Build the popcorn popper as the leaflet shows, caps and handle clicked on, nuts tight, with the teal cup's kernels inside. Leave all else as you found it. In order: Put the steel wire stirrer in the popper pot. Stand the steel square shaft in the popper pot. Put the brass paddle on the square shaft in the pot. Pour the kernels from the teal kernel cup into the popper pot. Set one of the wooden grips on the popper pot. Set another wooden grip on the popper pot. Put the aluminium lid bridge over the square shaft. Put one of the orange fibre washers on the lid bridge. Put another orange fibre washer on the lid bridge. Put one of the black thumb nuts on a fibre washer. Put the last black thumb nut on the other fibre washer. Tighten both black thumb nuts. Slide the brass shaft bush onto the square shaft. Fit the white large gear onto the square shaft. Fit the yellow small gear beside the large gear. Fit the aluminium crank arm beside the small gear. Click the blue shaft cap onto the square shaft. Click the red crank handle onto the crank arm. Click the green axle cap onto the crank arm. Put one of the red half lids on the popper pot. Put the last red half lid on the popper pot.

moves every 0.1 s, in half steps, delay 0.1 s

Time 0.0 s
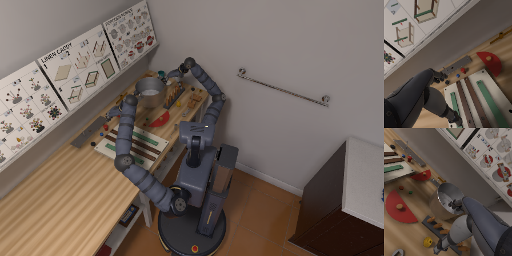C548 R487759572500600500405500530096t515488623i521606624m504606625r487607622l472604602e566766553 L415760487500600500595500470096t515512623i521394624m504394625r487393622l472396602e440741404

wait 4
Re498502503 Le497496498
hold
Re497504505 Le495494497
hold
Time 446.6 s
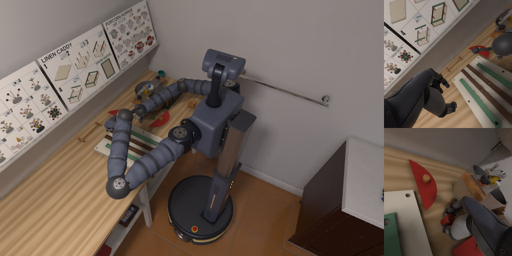C548 R433804531500600500479500598012t515534623i523561625m506562625r490541557l479541552e505740550 L423744452500600501582500442025t515481624i515426625m506456574r490460566l479461560e448713358

R499424506
R498410511503498499500e495452516
R498402515504498498500r499501499e495442516
R497398524505498496500e496438514
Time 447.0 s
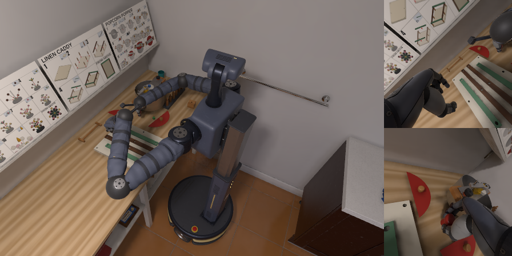C548 R433788532500600501477499597012t515534623i523561625m506561625r490542557l478542551e504733553 L422744452500600501582500442025t515481624i515426625m506456574r490460566l479461560e448713358

R496398530505496496500
R493402538508494495500
R492408540509492494500e502424508 Le500502500
R490414539509492494500e503422507
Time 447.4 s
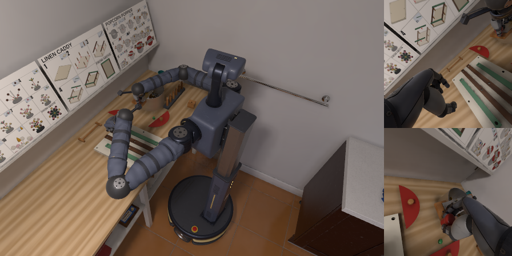C548 R432764541504600507473495596012t515534623i523561625m506561625r490542556l478542551e505716557 L423744452500600501582500442025t515481624i515426625m506456574r490460566l479461560e448713358

R492424535509494494500e505442503
R493440534508496495500e503458499
R492462540508494495500e505474503
R489488552511492493500
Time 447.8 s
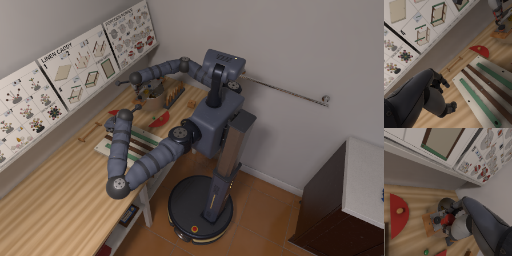C548 R430751547507599512470491595012t515534623i523561625m506561625r490542556l478542551e505707557 L423744452500600501582500442025t515481624i515426625m506456574r490460566l479461560e448713358

R490512555513492494500
R491520546510492495500
R494520532508494495500
R497518517
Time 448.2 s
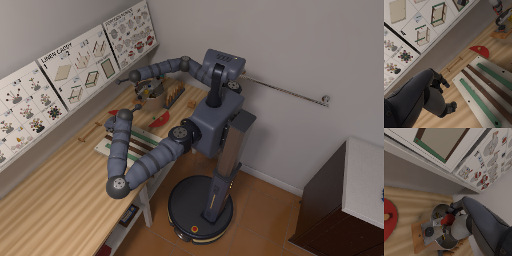C548 R428754559511597521463485592012t515534623i523561625m506561625r490542556l478542551e506707559 L423744452500600501582500442025t515481624i515426625m506456574r490460566l479461560e448713358

R499514506
hold
R500500500502500501500
hold
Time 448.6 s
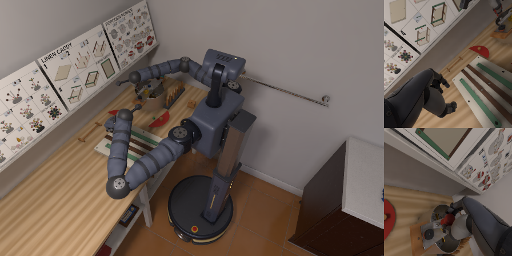C548 R428756560511597521463484591012t515534623i523561625m506561625r490542556l478542551e506708559 L423744452500600501582500442025t515481624i515426625m506456574r490460566l479461560e448713358

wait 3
R501500498
hold
hold
R500500500
hold
R500502500
R501510503497498505500
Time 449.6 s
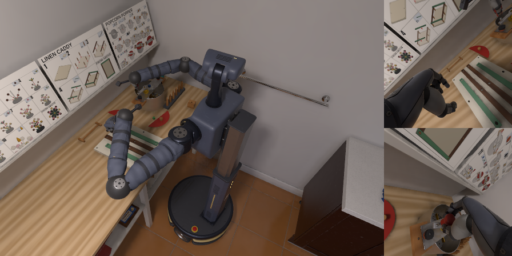C548 R428756559511597522463484591012t515534623i523561625m506561625r490542556l478542551e506708559 L423744452500600501582500442025t515481624i515426625m506456574r490460566l479461560e448713358

R502518504495498509500
R506524506495500509500
R506526506496500507500
R504522505i498489496m500492497r500501500l500500499
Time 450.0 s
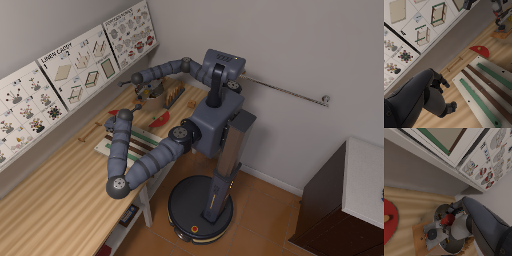C548 R428760560506598519463484592012t515534623i523561625m506561625r490542556l478542551e508710562 L423744452500600501582500442025t515481624i515426625m506456574r490460566l479461560e448713358

R502516504
hold
R500504500
hold
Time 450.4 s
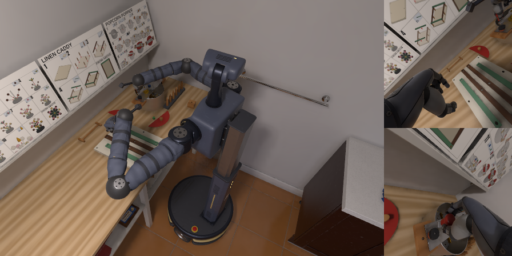C548 R429763561505598519463484592012t514534623i523561625m506562625r490543556l478542551e509712563 L423744452500600501582500442025t515481624i515426625m506456574r490460566l479461560e448713358

hold
R502508501t502520493i498488496m500490496
R502516501t503522492i498487495m500489495
R502518504
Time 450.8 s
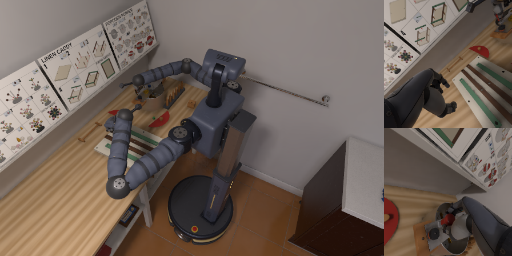C548 R429764561505598519463485592012t514534623i523561625m506562625r490543556l478542551e509713563 L423744452500600501582500442025t515481624i515426625m506456574r490460566l479461560e448713358

R502518504t503522491e503500502
R502518504e502504504
R502516504e502508504
R504520505500500500500e502510504
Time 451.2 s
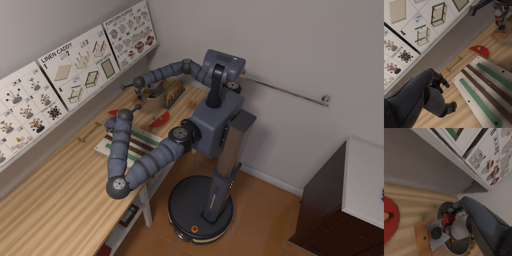C548 R429767562505598519463484592012t514534623i524561625m506562625r490543556l478542551e510714563 L423744452500600501582500442025t515481624i515426625m506456574r490460566l479461560e448713359

R504524505e502508504
R503522507e502510501
hold
hold
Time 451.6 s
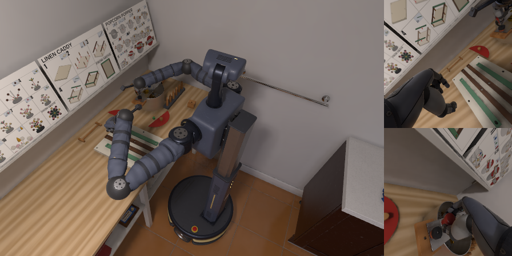C548 R429768562504598520463483591012t514535623i524561625m506562624r490543556l478542551e510714564 L423744452500600501582500442025t515481624i515426625m506456574r490460566l479461560e448713358

hold
R506506506489500507500
R506494509479500515500
R506486509476500516500
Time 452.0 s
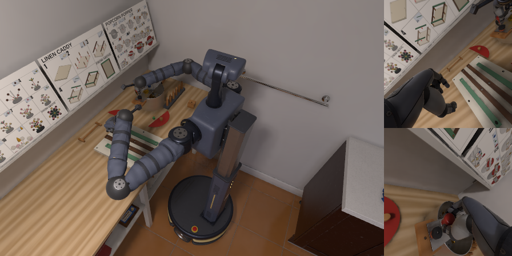C548 R429767562498599513463487592012t514534623i524561625m506562625r490543556l478542551e513715567 L422744452500600501582500442025t515481624i515426625m506456574r490460566l479461560e448713358

R506482506483500513500
R503488502490500508500
Rt504522492i498487495
hold
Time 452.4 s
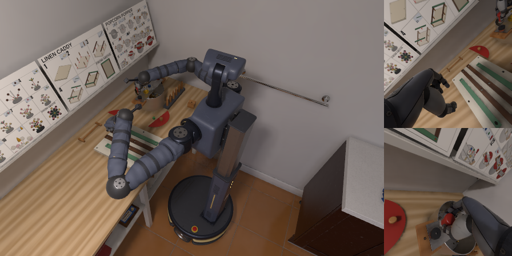C548 R430765562492600505464493593012t514534623i524561625m506562625r490543556l478542551e517715570 L423744452500600501582500442025t515481624i515426625m506456574r490460566l479461560e448713358

hold
hold
hold
R501504498506500494500
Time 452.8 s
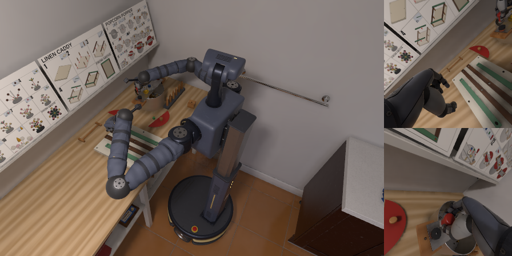C548 R430765562492600504464493593012t515534623i524561625m506562625r490543556l478542551e517715571 L423744452500600501582500442025t515481624i515426625m506456574r490460566l479461560e448713358

R498508496512500488500
R496510495516500486500
R496512495517500487500
R497510498514502490500
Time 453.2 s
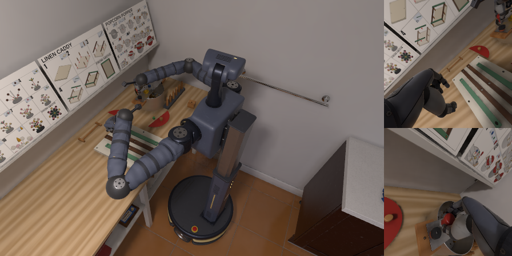C548 R430766562500599513463488592012t515534623i524561625m506562625r490543556l478542551e513715567 L423744452500600501582500442025t515481624i515426625m506456574r490460566l479461560e448713358

R498508499509502494500t503517494i497490496m500491496
R500508500505500496500t501506498i499497499m500497499
R500506500t500499500i500501500m500501500
Rt500498500i501501500m500502500
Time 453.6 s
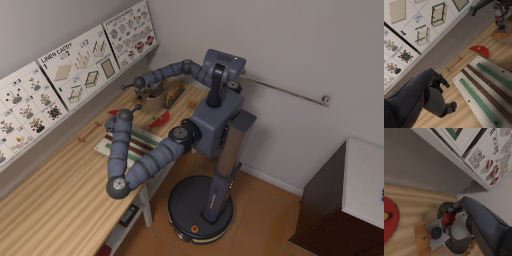C548 R429767562505598520463484591014t514533623i524562625m506563625r490543556l478542551e510714563 L423744452500600501582500442025t515481624i515426625m506456574r490460566l479461560e448713358

Rt500497500i500503500m500503500
Rt500496500i500504500m500504500
Rt501490500i500508500m500509500r500498503l501499504
Rt501491501i500507500m500507500r500497504l500499503
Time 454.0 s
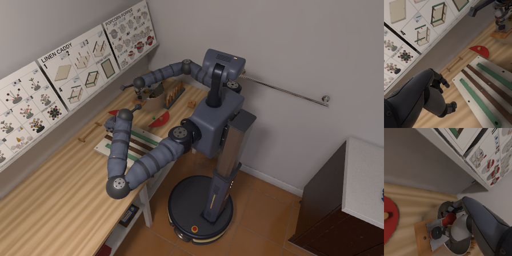C548 R429768562505598519463484592025t514528623i524567625m506569625r490542557l478541551e510715563 L423744452500600501582500442025t515481624i515426625m506456574r490460566l479461560e448713358

Rm500503500r500500505l501498505
Rr500500503l500499503
hold
Rr500500502l500500502
Rr500500502
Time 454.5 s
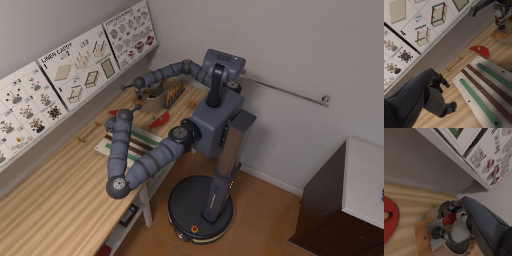C548 R429767562505598519463484592035t515521624i524572625m506572625r490541564l478539558e510715564 L423744452500600501582500442025t515481624i515426625m506456574r490460566l479461560e448713358

Ri499500500r500500502l501500502
Rr500500502l501500502
R500498500
R500486500
R500470500r500499501e502480501
R503454499500502500500e502470501
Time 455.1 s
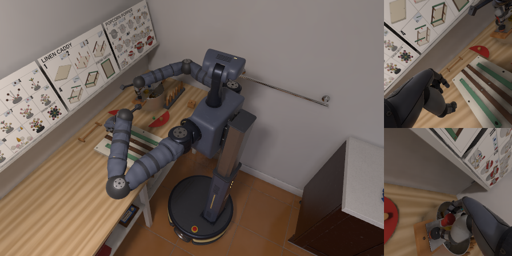C548 R429765562505598519463484592035t515521624i523572625m506572625r490541565l479539559e510713564 L423744452500600501582500442025t515481624i515426625m506456574r490460566l479461560e448713358

R508444495497506501500t500502500i500498500m500498500e502466501 Le500504500
R520450487494514501500t500507499
R534460479494524501500t500502500
R541472471493532503500t501507499i500497500m500497500r500500499e501482498
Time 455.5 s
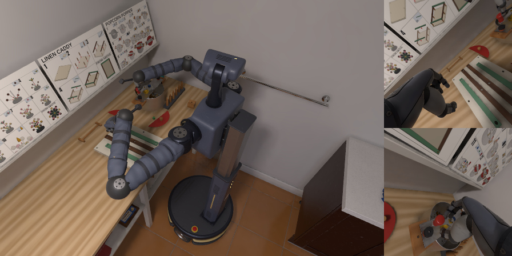C548 R433754559505599516473486595029t515526624i523570625m506570625r490540566l479539559e510707564 L423744452500600501582500442025t515481624i515426625m506456574r490460566l479461560e448713358

R545488469491534504500t500498500i500500501m500500501r500500501e501478498
R546506467491534504500e500474496
R548522468491536504500i500501500e502478497
R548538468490536505500e501486498
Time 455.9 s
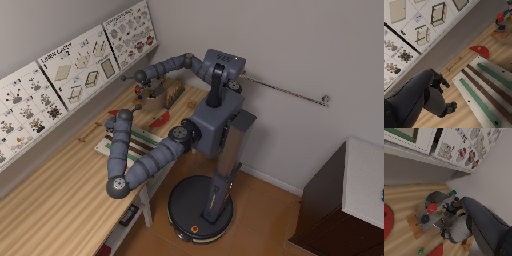C548 R443755552505600508498492600030t515524624i523570626m506570626r490540567l479539559e511703563 L423744452500600501582500442025t515481624i515426625m506456574r490460566l479461560e448713358

R547552470491534506500r500500499e499488497
R543574472492532505500e496498495
R536588475493528503500e494524499
R528596482495520504500e491544499
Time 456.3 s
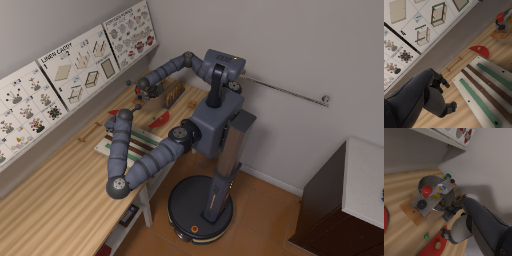C548 R452769546501600502522498598031t515524624i523570625m506570626r490540566l479539559e510703563 L423744452500600501582500442025t515481624i515426625m506456574r490460566l479461560e448713358

R520596487496514502500
R512586491497510501500
R508574495499506502500
R505562496
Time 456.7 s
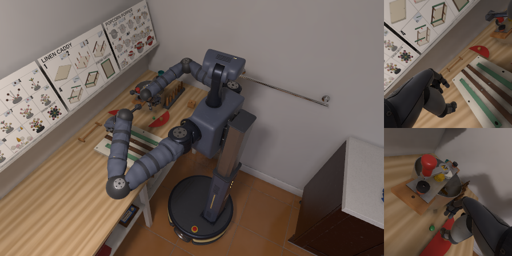C548 R455788543500600500530500596031t515524624i523570625m506570626r490540566l479539559e509714563 L423744452500600501582500442025t515481624i515426625m506456574r490460566l479461560e448713358

R504548498
R503534499
R502522501500502500500
R500510500
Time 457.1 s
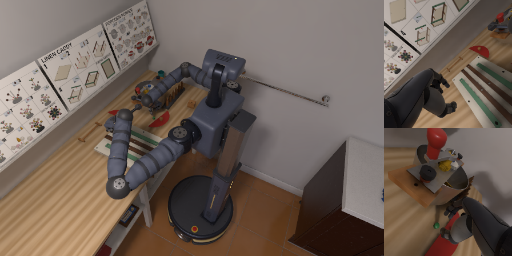C548 R455796543500600500530500595031t515524624i523570625m506570626r490540566l479539559e508720562 L423744452500600501582500442025t515481624i515426625m506456574r490460566l479461560e448713358

R500502500
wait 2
R498510499
R496522500
R496534500e493514489
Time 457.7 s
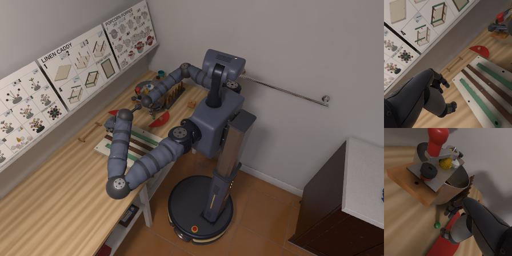C548 R455798543500600500530500595031t515524624i523570625m506570626r490540566l479539559e508721561 L423744452500600501582500442025t515481624i515426625m506456574r490460566l479461560e448713358

R498538499
R500538500
R502532501t500502500i500498500m500498499
R502522501t500503500m500497499
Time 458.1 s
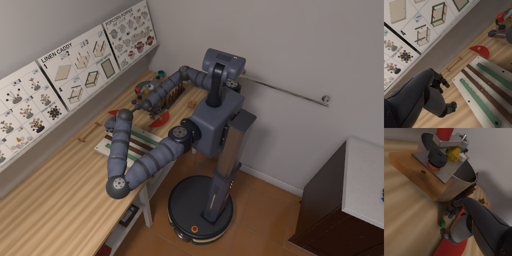C548 R455806543500600500530500595031t515524624i523570625m506570626r490540566l479539559e507725559 L423744452500600501582500442025t515481624i515426625m506456574r490460566l479461560e448713358

R500514500t500502501m500498500
R501508498t500504500i500498500m500498500
Rt500499500i501500500m501500500
R500500500t500499500
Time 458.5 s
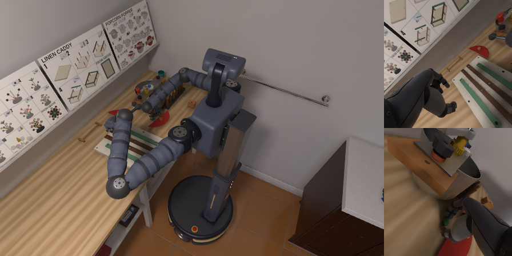C548 R455809543500600500530500595025t515527624i523567625m506567625r490540566l479539559e507727559 L423744452500600501582500442025t515481624i515426625m506456574r490460566l479461560e448713358

Rt500503500i500496500m500496500
hold
Rt500505500i500495500m500495500
Rt500504500i500495500m500495500
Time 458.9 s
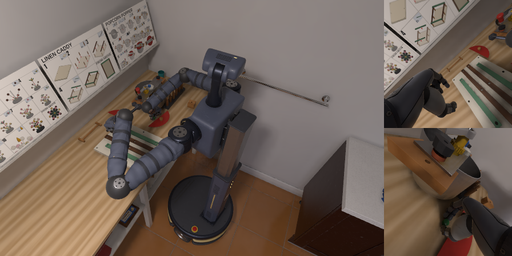C548 R455809543500600500530500595017t515530624i524563625m506563625r490540566l479539559e507727559 L423744452500600501582500442025t515481624i515426625m506456574r490460566l479461560e448713358

Rt500504500i500495500m500495500
Rt500502500i500495500m500498500
Rt500499500i500495500m500501500
Ri500494500
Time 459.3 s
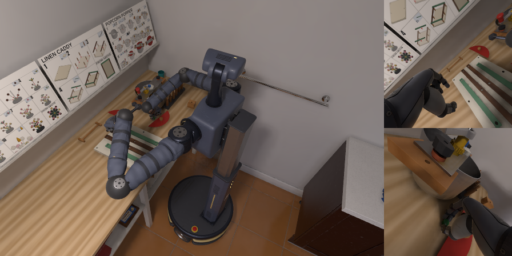C548 R455808543500600500530500595013t515531625i524558626m506561626r490540566l479539559e507727559 L423744452500600501582500442025t515481624i515426625m506456574r490460566l479461560e448713358

Rt500507498i499498499m500496498
Rt501514496i499497498m500493497r500500497l500500497
Rt501510498i499499499m500496499
Rt501509498i499497499m499495499r500500497l501500497
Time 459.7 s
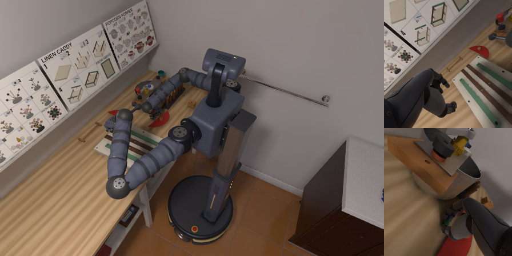C548 R455809543500600500530500595010t515533624i524557626m507560625r490540564l478539557e507727559 L423744452500600501582500442025t515481624i515426625m506456574r490460566l479461560e448713358

Rt501510497i499496498m499494498r500500497l501501498
Rt501511497i499494498l501501498
Ri499495498m500494497r500500497l500500498
R500498500l500500498
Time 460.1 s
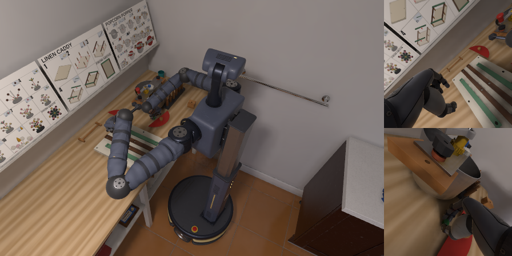C548 R455809543500600500530500595010t516533624i524557625m506560625r490540560l479540554e507727559 L423744452500600501582500442025t515481624i515426625m506456574r490460566l479461560e448713358

R500486500r500501497l500500498
R500468500500498500500
R501450503t500512496r500501498l500501498
R500434504500498500500e507458516
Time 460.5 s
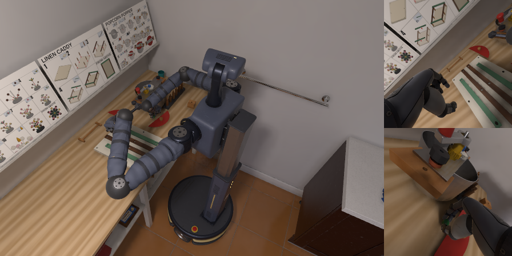C548 R455804543500600500530500596010t516533624i524557625m506559625r490541558l479540552e507725559 L423744452500600501582500442025t515481624i515426625m506456574r490460566l479461560e448713358

R495416509500496500500e508444517
R493404512500492500500t500511497r500501499l500501499e511438516 Le500500500
R491398518500488500500t500512496i499494498m500493497e516434517
R490400524500484500500r499501499
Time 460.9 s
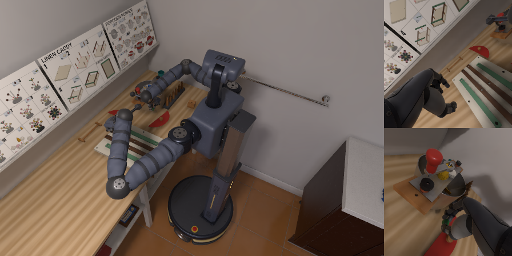C548 R453783546499600500524500597010t516534624i524557625m506560625r490542556l478542551e510710564 L422744452500600501582500442025t515481624i515426625m506456574r490460566l479461560e448713359

R485404535500480500500r499501499
R478408543502474501500t500513496
R476416546502472501500m499492497r500501500
R479424546502472501500e532452517 L500500500
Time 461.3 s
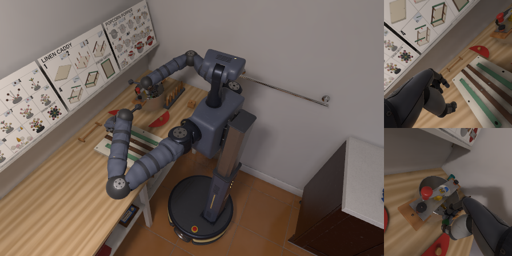C548 R449763554499600501506499600010t515534624i524557625m506560625r490543556l478542550e516699568 L423744452500600501582500442025t515481624i515426625m506456574r490460566l479461560e448713358

R481436542502474501500t500514496
R482454541502476501500
R479478541499474502500
R477498545499472502500t500514495i498494498
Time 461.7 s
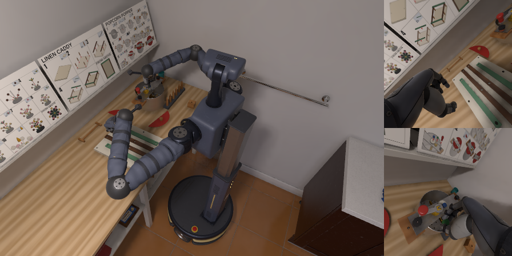C548 R445753563498600501487499599009t515534624i524557625m506560625r490543556l478542550e522694571 L423744452500600501582500442025t515481624i515426625m506456574r490460566l479461560e448713358

R479510546501472503500t500515495m500491496
R482512541501476503500
R485514533501480503500
R487516525502484501500
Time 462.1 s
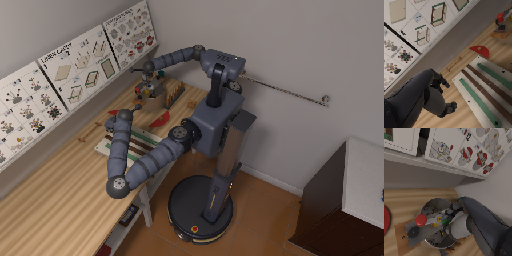C548 R441755572497600500469499595009t515534624i523557625m506560625r490543556l478542550e526696575 L423744452500600501582500442025t515481624i515426625m506456574r490460566l479461560e448713358

R492516516502490501500
R496514510499494502500
Re503500502
R499502502
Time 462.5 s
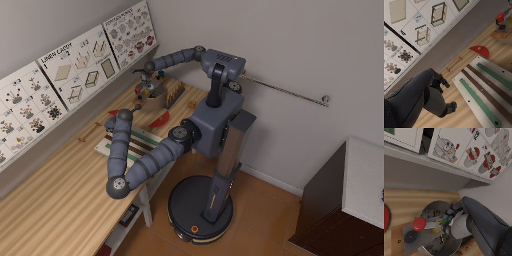C548 R439758574497600500464499593009t515534624i523557625m506560625r490543556l478542550e527698576 L423744452500600501582500442025t515481624i515426625m506456574r490460566l479461560e448713358

R500500500502500501500
hold
hold
R500510500
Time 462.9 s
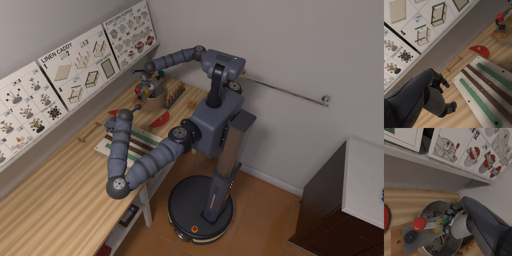C548 R439758574496600501464498593009t515534624i523557625m506560625r490543556l478542550e527698576 L423744452500600501582500442025t515481624i515426625m506456574r490460566l479461560e448713358

R500520500
R500522500
R499516502
hold
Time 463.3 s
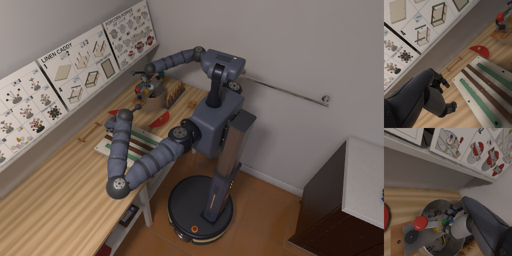C548 R439762574496600501464498593009t515534624i523557625m506560625r490543556l478542550e526700576 L423744452500600501582500442025t515481624i515426625m506456574r490460566l479461560e448713358

R500502500
hold
hold
R500506500t500521492i498490496m499487494l500500501
R500512500t501524490i498488495m499486493
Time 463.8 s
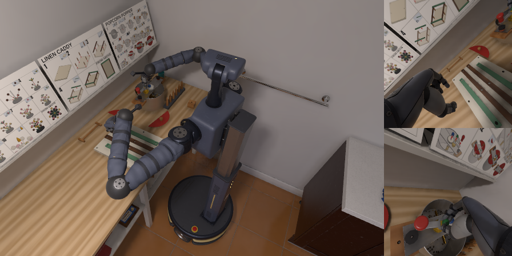C548 R439763574496600501464498593009t515534624i523557625m506560625r490543556l478542550e526700576 L423744452500600501582500442025t515481624i515426625m506456574r490460566l479461560e448713358

R502516501t501525490m499485493
R502518501l501500500
R502518501
R502520501
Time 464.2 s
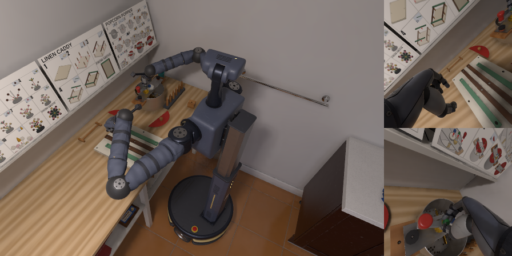C548 R439765574496600501464497593007t515535624i524556625m505559625r490543556l478542551e526701576 L423744452500600501582500442025t515481624i515426625m506456574r490460566l479461560e448713358

R502520501
hold
hold
R501510503
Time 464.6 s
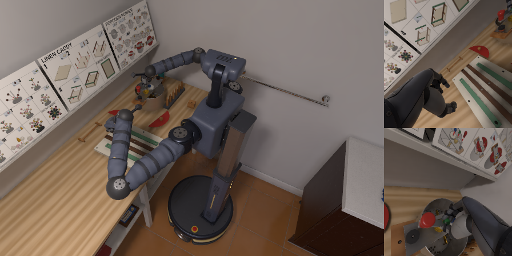C548 R439765574495600501464497593007t515535624i524556625m504559625r490543556l478542551e526702576 L423744452500600501582500442025t515481624i515426625m506456574r490460566l479461560e448713358

R501502503
R501498503e501490498
R502494501
R502494501
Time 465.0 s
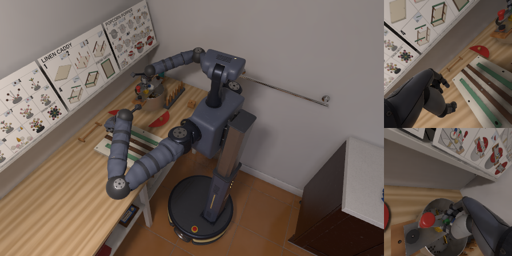C548 R439765574496600501464498593007t515535624i524556625m504559625r490543556l478542551e526701576 L423744452500600501582500442025t515481624i515426625m506456574r490460566l479461560e448713358

hold
hold
R502498501
R502502501t500519493i498491497m501489495
Rt500506498i499497499m501496498
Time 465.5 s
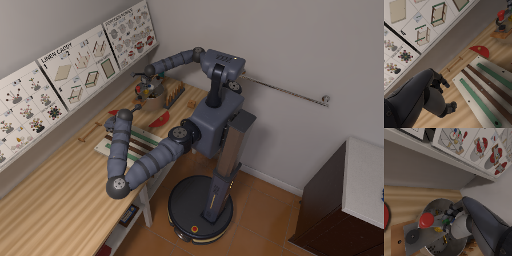C548 R439764574496600501464498593008t515535624i524556625m505559625r490543556l478542551e526700576 L422744452500600501582500442025t515481624i515426625m506456574r490460566l479461560e448713358

Rt500499500i500501500m500501500
Rt500498500i500502500m499502500
Rt500497500i500503500m499503500
Rt500497500i500504500m499504500
